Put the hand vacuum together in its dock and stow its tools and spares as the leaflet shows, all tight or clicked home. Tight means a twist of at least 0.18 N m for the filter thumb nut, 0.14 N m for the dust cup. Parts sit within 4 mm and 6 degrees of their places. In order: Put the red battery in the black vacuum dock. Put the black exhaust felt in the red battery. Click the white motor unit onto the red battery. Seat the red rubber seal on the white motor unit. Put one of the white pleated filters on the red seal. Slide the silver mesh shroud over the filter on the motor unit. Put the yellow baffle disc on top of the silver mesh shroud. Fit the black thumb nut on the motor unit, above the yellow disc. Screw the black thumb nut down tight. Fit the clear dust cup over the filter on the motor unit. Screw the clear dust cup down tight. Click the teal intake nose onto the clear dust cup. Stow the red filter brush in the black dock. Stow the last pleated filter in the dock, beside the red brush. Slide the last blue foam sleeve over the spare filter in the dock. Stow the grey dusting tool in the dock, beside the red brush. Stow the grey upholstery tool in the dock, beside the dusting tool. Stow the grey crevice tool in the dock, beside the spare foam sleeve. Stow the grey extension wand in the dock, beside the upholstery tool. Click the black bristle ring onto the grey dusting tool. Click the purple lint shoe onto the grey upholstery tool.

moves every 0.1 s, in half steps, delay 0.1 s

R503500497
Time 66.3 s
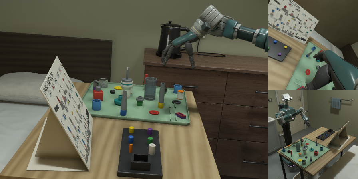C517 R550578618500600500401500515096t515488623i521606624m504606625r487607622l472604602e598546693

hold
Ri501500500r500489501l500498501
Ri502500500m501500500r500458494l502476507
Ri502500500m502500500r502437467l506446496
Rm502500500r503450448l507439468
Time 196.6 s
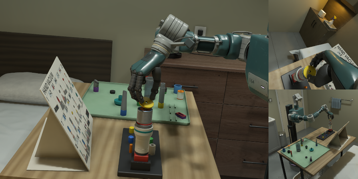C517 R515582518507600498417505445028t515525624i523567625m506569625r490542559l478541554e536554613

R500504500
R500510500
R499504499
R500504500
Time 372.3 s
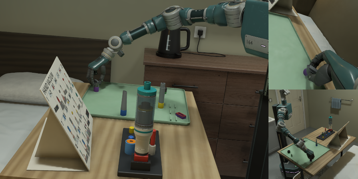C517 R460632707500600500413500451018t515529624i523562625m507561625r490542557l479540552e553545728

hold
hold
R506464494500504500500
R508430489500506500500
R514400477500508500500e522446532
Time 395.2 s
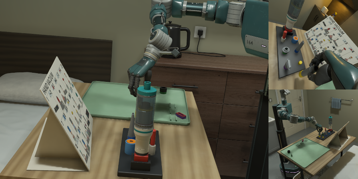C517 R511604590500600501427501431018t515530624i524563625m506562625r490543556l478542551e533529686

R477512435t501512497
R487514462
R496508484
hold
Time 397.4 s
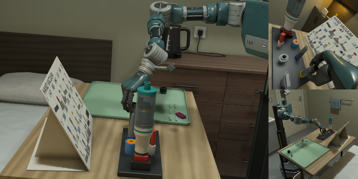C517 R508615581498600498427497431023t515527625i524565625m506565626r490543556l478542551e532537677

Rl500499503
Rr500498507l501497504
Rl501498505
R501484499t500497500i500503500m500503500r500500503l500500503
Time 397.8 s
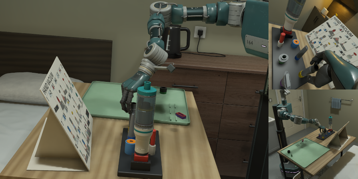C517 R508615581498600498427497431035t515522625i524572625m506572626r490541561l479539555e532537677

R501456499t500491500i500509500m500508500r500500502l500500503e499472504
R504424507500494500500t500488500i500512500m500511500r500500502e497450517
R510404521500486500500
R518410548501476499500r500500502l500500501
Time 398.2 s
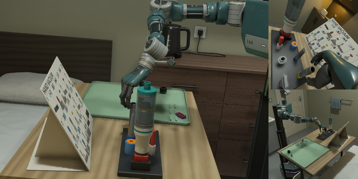C517 R508608581497600498428496431051t515514625i524580626m506580626r490541564l479539558e532532678

R524430576501470499500
R531460600501468499500
R534480611501468499500e535484618
R535496616501468499500e544492615
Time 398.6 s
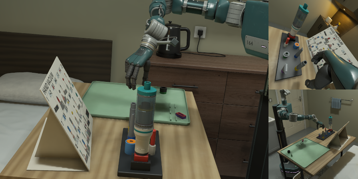C517 R512593597498600498444497417060t515509625i524584625m506584626r490541566l478539559e537523702

R535504613501466499500e551500611
R535514613501466499500e558510607
R535516613503468500500
R534520614503468500500
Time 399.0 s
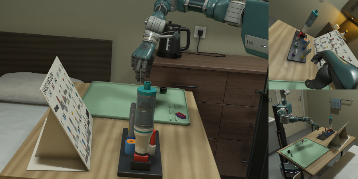C517 R518593617499600498462497408060t515509625i524584625m506584626r490541566l478539559e545523718

R535524613501466499500
R535528613501466499500
R535528613501468499500
R534530611503468500500
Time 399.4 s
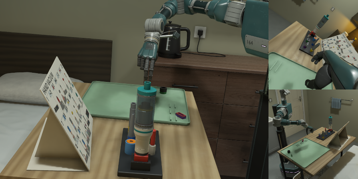C517 R524598640499600498483498401060t515509625i524584625m506584626r490541566l478539559e559528737

R534532611503468500500
R534534611501466499500
R534534611501466499500
R532536610504466499500
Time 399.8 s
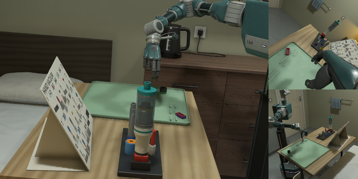C517 R531605665500600498509498400060t515509625i524584625m506584626r490541566l478539559e578533749

R534536608504468499500
R534538608503468500500e551512519
R535538610501468499500
R534540608501466499500
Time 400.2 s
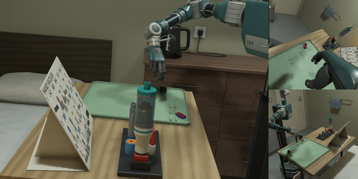C517 R537612686500600499530499405060t515509625i524584625m506584626r490541566l478539559e589534754

R534542608504466499500
R531544606503468500500
R529542601503470500500
R527540587503472500500
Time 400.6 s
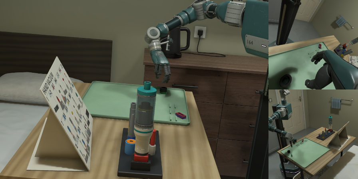C517 R543620708500600499551499414060t515509625i524584625m506584626r490541566l478539559e594534756

R521534565503478500500e499506499
R513524538503486500500
R506512517
hold
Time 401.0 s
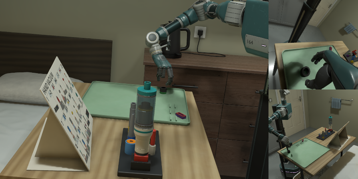C517 R546626719500600499561500421060t515509625i524584625m506584626r490541566l478539559e594535756

hold
hold
hold
R504520493t500503500i500497500m500497500
R504540490500498500500t500506500i500495500m500495500e460488489
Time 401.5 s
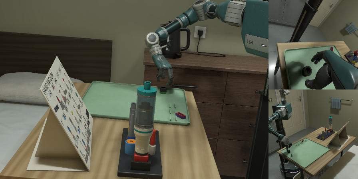C517 R546627720500600500562500421060t515509625i524584625m506584626r490541566l478539559e594535756

R503546491i500495500m500495500e453486485
R503536494t500504500i500495500m500494500e462490488
R501522499t500504500i500495500m500494500e476496490
R504514499t500504500i500495500m500494500e483494495
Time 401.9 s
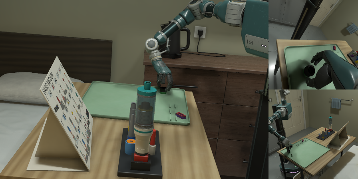C517 R547635718500600500562500422049t515515625i524579625m506578626r490541566l478539559e587533753

R501506499t500504500i500495500m500494500
Rt500504500i500495500m500494500
Rt500505500i500495500m500494500
Rt500505500i500495500m500494500
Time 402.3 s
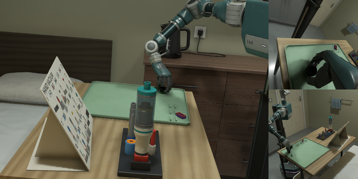C517 R547637718500600500562500422035t515520625i524571625m506569626r490541566l478539559e584533752

Rt500505500i500495500m500494500
Rt500500499i500497500m500499499
Rt501516496i499494498m500493496r500500499l501500499
Rt503530491i498488496m499487494r500500497l501500497
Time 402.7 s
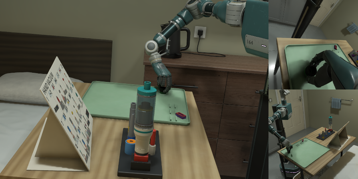C517 R547637718500600500562500422031t515521625i524568626m506566626r490541566l478539559e584533752

Rt504540485i497483494m499482492
Rt504538485i497482494m499482492r500500497l501500497
Ri497481494m500482492r500500497l501500498
Rm500481492l500500498
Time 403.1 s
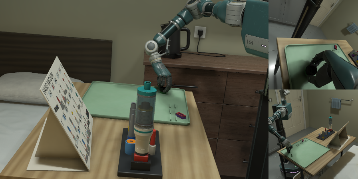C517 R547637718500600500562500422027t514525624i523568625m505565625r490541563l479539556e584533752

Rr500500497l500500498
hold
Ri498480493r500500497l500501498
R501486487
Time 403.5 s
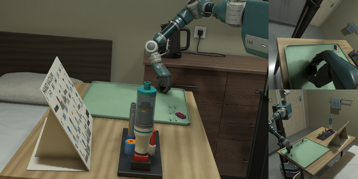C517 R547637718500600500562500422027t514525624i524568625m506566625r491540559l479539553e584533752

R500466466
R496448438r499501498l500501499
R495440414
R493440398
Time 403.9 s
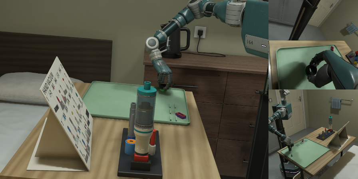C517 R546628708500600500562500422026t514525624i525568625m506566625r490541557l478541552e586532753

R492442391
R492446388t506536485r500502499l500501499
R490450387
R492452386
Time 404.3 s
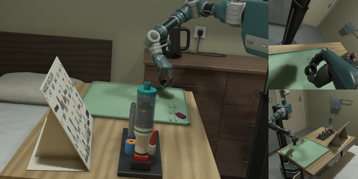C517 R544619689500600501562500422026t514525624i525568625m506565625r490542556l478542551e582532752

R492454386497502500500
R490456384
R490458384
R490460384
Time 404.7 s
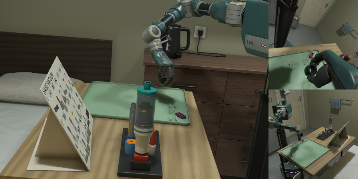C517 R542609664500600500562500421026t514525624i525568625m506565625r490543556l478542550e567532743

R492462383
R492464383
R492466383e427490423
R489468383e431488416
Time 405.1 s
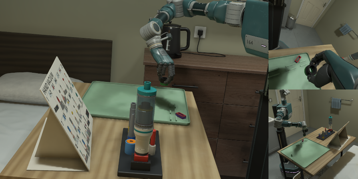C517 R540602641500600500562500422026t514525624i525568625m506565625r490543556l478542550e552531729

R489472383e437486410
R489474380t507536485i496480493e441492406
R489476380e448490402
R489480380e453496396
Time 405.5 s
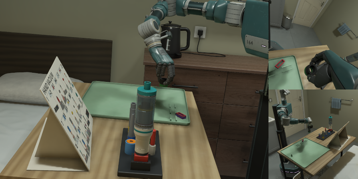C517 R537596617501600500562500421027t516525624i524568625m506565625r490543556l478542550e540529709

R487486381e462496396
R487492381e468500387
R486496380e476504390
R486504380e483514386
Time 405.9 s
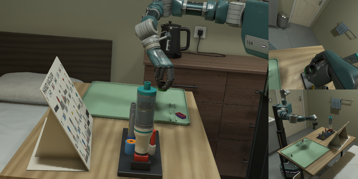C517 R534595596500600501562500422027t517525624i523568625m506565625r490543556l478542550e534528693

R483516383t503536485m499482492e492518383
R480532389
R478546394
R479566410
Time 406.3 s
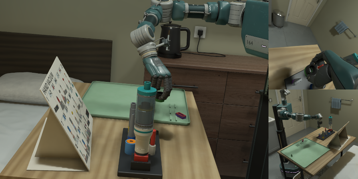C517 R529600570501600501562500422026t517525624i523568625m505564625r490543556l478542550e533533663

R478586431
R480590458t502536485m501483492e525562432
R484580482e521550453
R491552494
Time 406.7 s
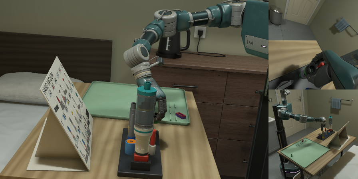C517 R526614560501600500562500422027t516525624i523568625m506564625r490543556l478542550e536543651

R499526501
hold
R501500501
hold
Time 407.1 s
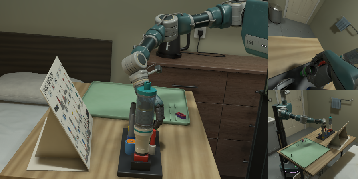C517 R525619560500600500562500421027t515525624i523568625m506565625r490543556l478542550e538547648

hold
R501500499501500501500
R501502496
R501502496501500501500
R504504499500500503500
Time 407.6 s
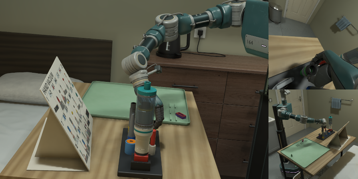C517 R524620559500600501562501421027t515525624i523568625m506565625r490543556l478542550e538547647

R507506504494500511500
R511506508487500519500
R513506510483500520500
R513506507485500519500
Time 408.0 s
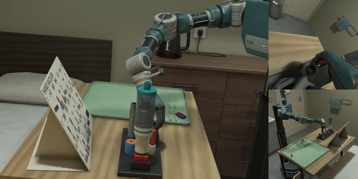C517 R525621560490599494562501421027t515525624i523568625m506565625r490543556l478542550e536546654

R509508503490500513500
R504506499
R501504496
R499502496
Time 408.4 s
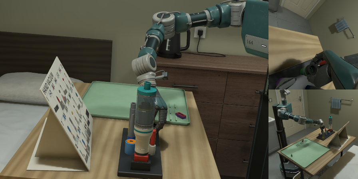C517 R525622560484598489562501421027t515525624i523568625m507565625r490543556l478542550e535546657

R499502496
R497504497
R496506496504500496500
R496506496508500489500
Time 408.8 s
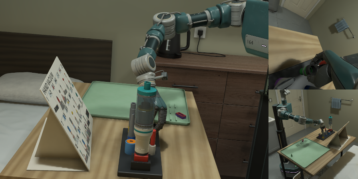C517 R525622559485598490562501421027t515525624i523567625m507565625r490543556l478542550e536547655

R496506496514500483500
R496508496517500480500
R497508497515500484500
R500506500510500490500
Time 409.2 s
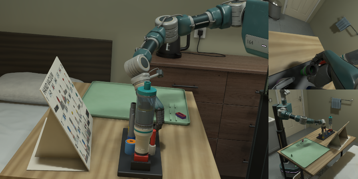C517 R524623559498600499562501422027t515524624i523567625m507565625r490543556l478542550e539549647

hold
hold
hold
R503500500
R503494500e499490499
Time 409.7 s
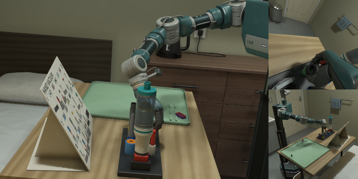C517 R524623559499600500562501422027t515524624i523567625m507565625r490543556l478542550e539549646

R507492501494500509500
R510492504486500517500
R514496508483500523500
R513502507485500521500
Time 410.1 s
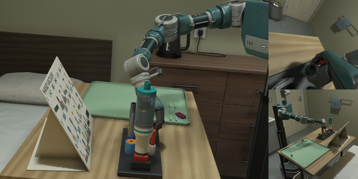C517 R525622559494600497562501422027t515524624i523567625m507565625r490543556l478542550e537547650

R510506501490500513500
R504506499
R500504497
R500504497
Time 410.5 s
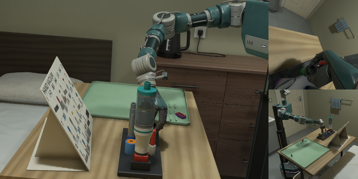C517 R525623560484598490562501421027t515524624i523567625m507565625r490543556l478542550e535546656

R499502496
R497502497
R496504496504500496500
R497504494508500489500
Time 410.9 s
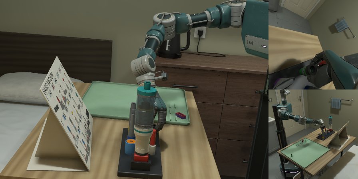C517 R525623559485598490562501421027t515524624i523567625m507565625r490543556l478542550e536547655

R497502494514500483500
R497500497517500480500
R501500499513500484500
R503500500507500490500
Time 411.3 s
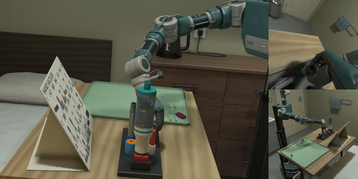C517 R524624558495600498562501422027t515524624i523567625m507565625r490543556l478542550e538549648

hold
hold
R503498500501500501500
hold
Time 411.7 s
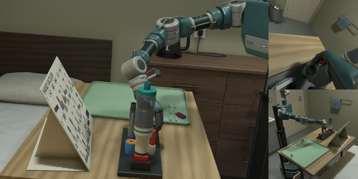C517 R524624559500600501562501422027t515524624i523567625m507565625r490543556l478542550e539550646

hold
Ri498481494
hold
R504502499
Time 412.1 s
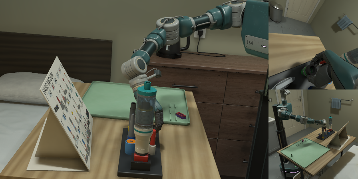C517 R524624559499600501562501422027t515524624i524567625m507565625r490543556l478542550e539550645

R503508500
R503514500
R503516500e507508487
R503522500e508510486
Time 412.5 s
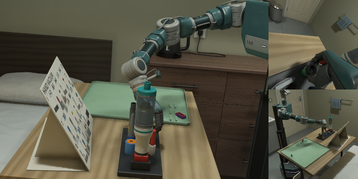C517 R524625558499600501562501422026t514525624i525567625m507565625r490543556l478542550e540551645

R503528500e508514486
R503530500
hold
R500522503
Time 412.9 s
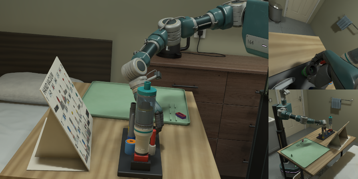C517 R524625558499600500562501421026t514524624i525566625m507564625r490543556l478542550e540551643

R501510504
R503502503
R501498501
R501492501
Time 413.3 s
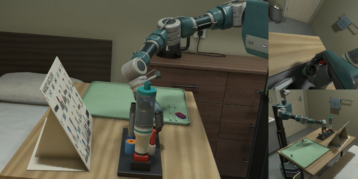C517 R524625558500600501562501422026t514524624i525566625m507564625r490543556l478542550e540550644

R503490503
R504488501
hold
hold
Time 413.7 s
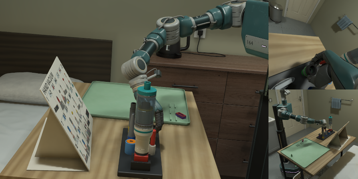C517 R524623558499600501562501422026t514524624i525567625m507565625r490543556l478542550e539549645

R501500501
hold
Rt505534488i497484495m498483493
R503504500t504527492i497488497m499487495
R503506500t503522494i498490497m499489495
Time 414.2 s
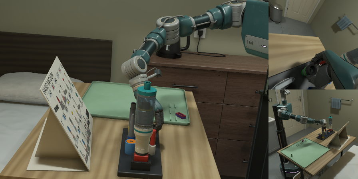C517 R524623558499600501562501422027t514525624i524567625m506565625r490543556l478542550e539549645

R503508500t503518496i498491498m500491497
Rt502515497i499492498m500492497
R503502500t501514497i499493498m500493497
Rt501513497i499494498m500494497
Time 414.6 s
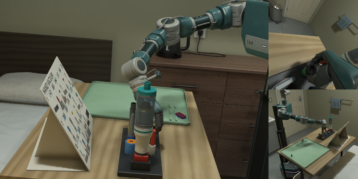C517 R524625558499600501562501422028t515523625i524568626m506565625r490543556l478542550e539550645

Rt501512498i499494499m500494498
R503500500t500511498
Rt500510498i499494499m500494498
Rt500505499i499497499m500497499
Rt501500500i500500499m500500499
R503498500t500499500i500501500m500501500
Rt500499500i500502500m500502500
R503498500t500498500i500502500m500502500
Rt500497500i500503500m500503500
Rt500493500i500507500m500510500r500498504l500498503
